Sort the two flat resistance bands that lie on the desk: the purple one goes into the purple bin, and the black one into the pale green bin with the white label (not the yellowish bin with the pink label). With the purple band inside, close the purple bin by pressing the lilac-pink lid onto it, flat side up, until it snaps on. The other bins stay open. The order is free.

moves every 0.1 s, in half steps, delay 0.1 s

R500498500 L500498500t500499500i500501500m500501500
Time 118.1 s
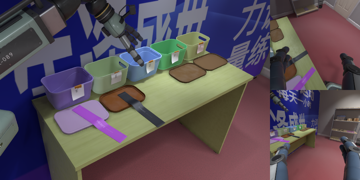C536 R523627275546507588588490454126t500425646i512574647m488574647e473618232 L509597437568573505505501400126t500575645i512426647m488426647e450562419

L501506506500498500500t500488500i500512500m500512500
L503518513499496502500i500512500m500512500
L504542527499490504500t500489500i500511500m500511500
L508566543498484506500t500493499i500511499m500511499
L510588557498478509500t500494500i500511500m500511500
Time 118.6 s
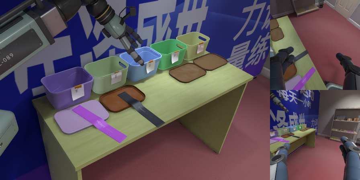C536 R523627275546507588588490454126t500425646i512574647m488574647e473618233 L509600440567574506508501400106t500562646i512439647m488439647e451565421

L511604569497474510500t500494500i500511500m500511500
L511612574497472513500t500494500i500512500m500512500
L511616577497472513500t500493500i500505500m500505500
L511618577497472513500t500492500i500505500m500505500
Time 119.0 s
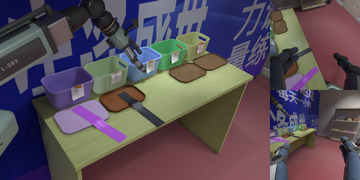C536 R523627275546507588588490454126t500425646i512574647m488574647e473618233 L511616450562578513521500402085t500555646i512453647m488453647e456576427

L511618577497472513500t500491500i500503500m500503500
L513618576497470513500t500499500
L513618576497470513500t500490500i500512499m500512499
L513618576498470512500t500498500i500501500m500501500
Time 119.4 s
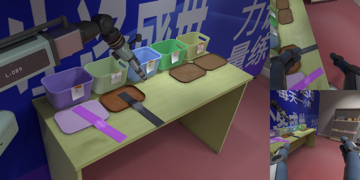C536 R523627275546507588588490454126t500425646i512574647m488574647e473618233 L513632461555581519533500406074t500548646i512456647m488456647e461585432

L513618578498472512500t500497500
L513618578498472512500
L513618578495472512500
L511618577495470512500
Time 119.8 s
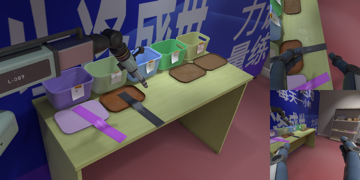C536 R523627275546507588588490454126t500425646i512574647m488574647e473618233 L515653475545585526549501413070t500544646i512458647m488458647e470602442

L513618576495470512500
L511618569498472512500
L510618557498476512500
L507614545499482507500
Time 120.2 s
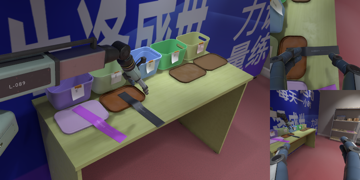C536 R523627275546507588588490454126t500425646i512574647m488574647e473618233 L517671486535589530562502421070t500544646i512457647m488457647e478616451

L506610531
L503596518
L501578508
L499554502
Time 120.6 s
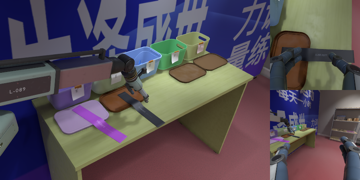C536 R523627276546507588588490454126t500425646i512574647m488574647e473618233 L518688491531590532566503425070t500544646i512457647m488457647e481629455

hold
hold
hold
hold
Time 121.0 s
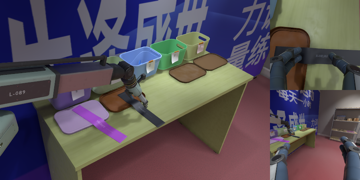C536 R523627276546507588588490454126t500425646i512574647m488574647e473618233 L518693491531589532566504425070t500544646i512457647m488457647e481632455

hold
hold
hold
L500496500
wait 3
Lt500512500i500512500m500512500
Lt500507502i500513502m500513502
Lt500506502m500514501
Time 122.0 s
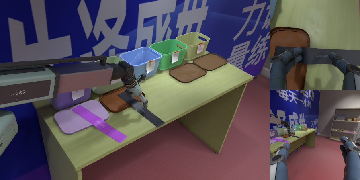C536 R523627275546507588588490454126t500425646i512574647m488574647e473618233 L518693491531589532566504425070t500550646i512462647m488462647e481632455

Lt500505502i500511502m500514501
Lt500507501i500513501m500515499
Lt500508500i500514499m500516498
Lt500509499i500515498m500516497
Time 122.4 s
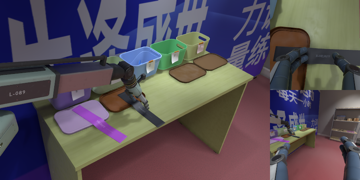C536 R523627275546507588588490454126t500425646i512574647m488574647e473618233 L518693491531589532566504425063t500557648i512476649m488479648e481632455

Lt500509499i500514498m500514497
Lt500508499
Lt500508499i500505499
Lt500508498
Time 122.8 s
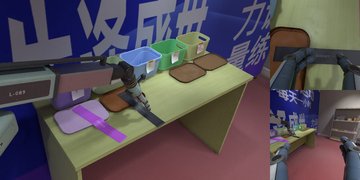C536 R523627275546507588588490454126t500425646i512574647m488574647e473618233 L518693491531589532566504425058t500568647i512491647m488494645e481632455

Lt500508498
hold
hold
L501510496
